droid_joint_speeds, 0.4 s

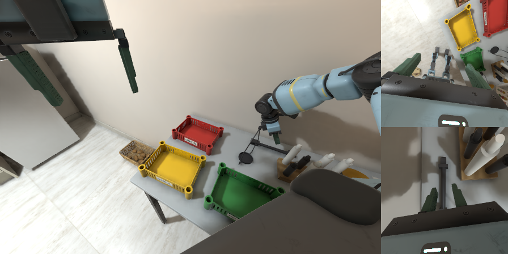R joints -33 129 12 83 104 -73 144, 413 -600 91, -36 -38 -85, -76 64 4, 36. L joints 140 13 -72 82 -66 115 -102, 431 36 456, 0 0 -100, 0 -100 0, 110. Torso joints 434. Base. Camera 176 -33 553, 69 -29 -66, -39 -92 0

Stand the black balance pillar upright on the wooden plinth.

[-0.62, 0.25, 0.13, -0.59, 0.25, -0.13, 0.19, 0.67, 0.00, 0.00, 0.00, 0.00, 0.00, 0.00, 0.00, 0.00, 0.000, 0.000, 0.000, 0.000]
